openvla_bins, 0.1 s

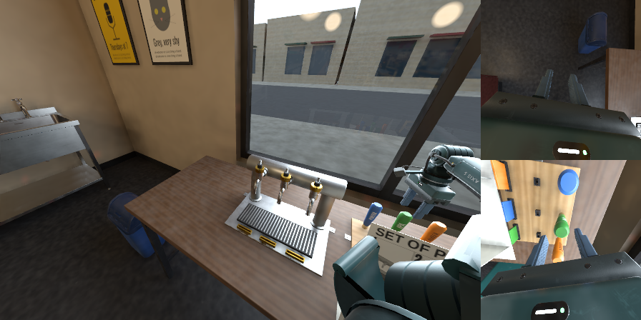R 599 171 561, 0 87 50, 20 -49 85, 52. L -581 129 216, -41 54 73, 66 -38 65, 32. Base. Head -29 30. Camera 606, 0 -86 -51

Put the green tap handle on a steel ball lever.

128 128 128 128 128 128 120 128 128 128 128 128 128 73 128 128 128 128 128
